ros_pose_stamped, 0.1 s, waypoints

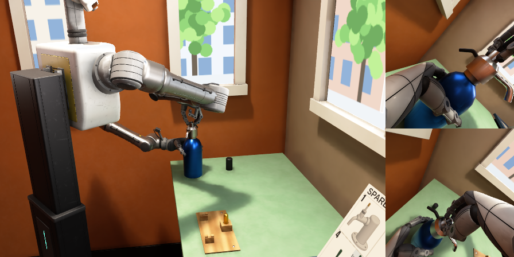R 585 -6 1040, 1 0 -100, 76 -65 1, 17, tips 16 34 134, 26 67 135, 7 67 134, -12 46 60. L 588 -5 895, -8 -98 -17, -100 8 0, 90, tips 9 5 134, 25 -101 135, 6 -102 136, -11 -103 132. Base. Camera -555 -1195 1564, 66 68 -32, 71 -70 -3
right_pose: {position: {x: 0.5851, y: -0.0057, z: 1.0398}, orientation: {x: 0.908, y: 0.419, z: 0.004, w: 0.002}}
right_gripper: {position: 0.0173}
right_thumb: {thumb_x: 0.0158, thumb_y: 0.0336, thumb_z: 0.1337}
right_index: {index_x: 0.0259, index_y: 0.0671, index_z: 0.1346}
right_middle: {middle_x: 0.0069, middle_y: 0.0671, middle_z: 0.1345}
right_ring: {ring_x: -0.0116, ring_y: 0.0462, ring_z: 0.0601}
left_pose: {position: {x: 0.5879, y: -0.0047, z: 0.8949}, orientation: {x: 0.519, y: -0.562, z: 0.436, w: 0.473}}
left_gripper: {position: 0.0898}
left_thumb: {thumb_x: 0.0095, thumb_y: 0.0049, thumb_z: 0.1344}
left_index: {index_x: 0.0246, index_y: -0.1006, index_z: 0.1355}
left_middle: {middle_x: 0.0061, middle_y: -0.1016, middle_z: 0.1357}
left_ring: {ring_x: -0.0112, ring_y: -0.1025, ring_z: 0.1318}
base: {forward: 0.0000, left: 0.0000, turn_left: 0.000}

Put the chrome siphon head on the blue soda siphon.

right_pose: {position: {x: 0.5865, y: -0.0042, z: 1.0398}, orientation: {x: 0.918, y: 0.396, z: 0.000, w: 0.002}}
right_gripper: {position: 0.0024}
right_thumb: {thumb_x: 0.0169, thumb_y: 0.0516, thumb_z: 0.1277}
right_index: {index_x: 0.0246, index_y: 0.0597, index_z: 0.1323}
right_middle: {middle_x: 0.0063, middle_y: 0.0592, middle_z: 0.1314}
left_pose: {position: {x: 0.5879, y: -0.0032, z: 0.8911}, orientation: {x: 0.519, y: -0.564, z: 0.433, w: 0.474}}
left_gripper: {position: 0.0747}
left_thumb: {thumb_x: 0.0135, thumb_y: -0.0270, thumb_z: 0.1375}
left_index: {index_x: 0.0231, index_y: -0.0766, index_z: 0.1352}
left_middle: {middle_x: 0.0059, middle_y: -0.0896, middle_z: 0.1353}
left_ring: {ring_x: -0.0115, ring_y: -0.0986, ring_z: 0.1316}
